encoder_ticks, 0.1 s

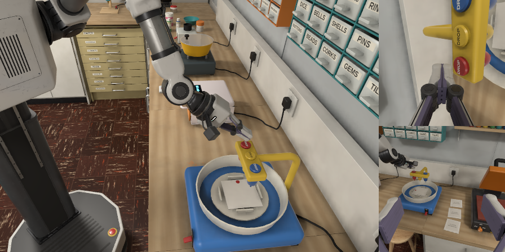R joints 162 55 117 61 -40 37, 546 -281 471, 54 84 -7, 84 -53 9, 96. L joints 128 -5 100 59 34 63, 711 321 267, 67 47 -57, -47 -33 -82, 0. Torso joints 788. Camera 911 -187 709, -47 62 -63, 78 62 3
3887,2676,3382,2741,1589,2467,96,3503,1996,3182,2724,2436,2761,0,788

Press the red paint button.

3889,2679,3382,2737,1591,2470,96,3560,1960,3241,2746,2426,2776,40,788
